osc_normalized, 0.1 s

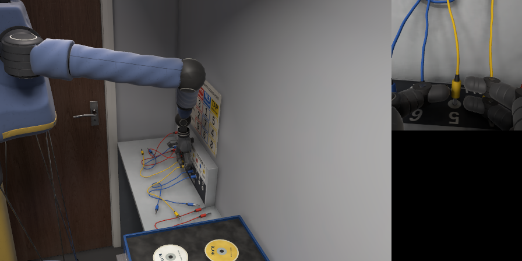R 757 -162 76, 7 -2 -100, 16 99 -1, 19, tips 0 -22 158, 15 19 160, -15 21 160. Base. Camera -64 -1661 1144, 45 77 -45, 88 -48 6

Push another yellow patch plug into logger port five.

[-0.037, 0.004, 0.002, -0.005, -0.006, -0.008, 0.68, 0.000, 0.000, 0.000, 0.000, 0.000, 0.000, 0.000, 0.000, 0.000, 0.000, 0.000, 0.000]
